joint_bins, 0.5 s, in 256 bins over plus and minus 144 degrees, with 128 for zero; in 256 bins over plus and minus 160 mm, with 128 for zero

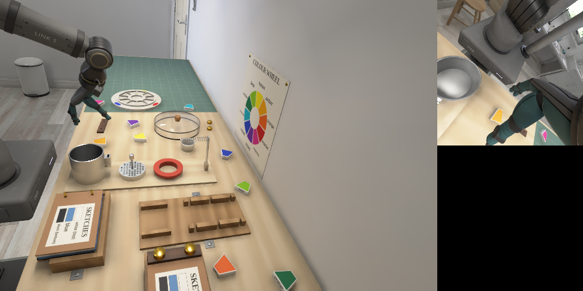R joints -1 -4 12 118 19 83 -163, 317 105 947, 29 12 -95, -94 24 -26, 81, tips 13 -10 103, 20 89 104, 5 90 106. Torso joints 468. Base. Camera 458 -654 1350, 29 79 -54, 96 -26 13

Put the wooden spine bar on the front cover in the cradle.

128 128 128 128 128 128 128 253 128 128 128 128 128 128 128 128 128 128 135 242 128
